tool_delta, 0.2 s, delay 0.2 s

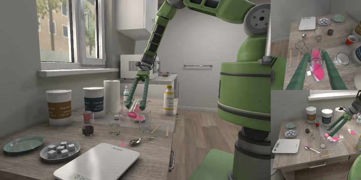R 0 214 888, -23 79 -57, -93 0 37, 57. Camera 1084, 0 14 99, 100 -1 0

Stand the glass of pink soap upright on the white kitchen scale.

R507500495500499499491
